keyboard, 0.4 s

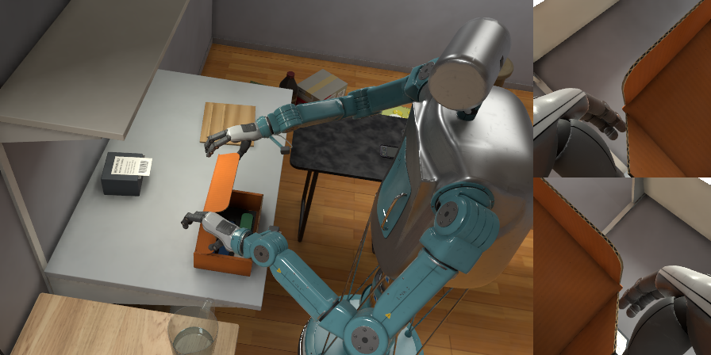R -30 1063 1078, -54 83 -14, -80 -56 -23, 70, tips 14 3 124, 21 88 125, 4 88 125. L -65 1063 793, -49 83 27, 73 55 -41, 69, tips 14 -4 125, 21 -88 125, 4 -88 125. Base. Camera 2054, 7 73 69, 100 -10 0

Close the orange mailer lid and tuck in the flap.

R> d17 f5 s35 k5 j1 x3 L> d25 f4 w31 i5 x4 thumb 1 -1 0
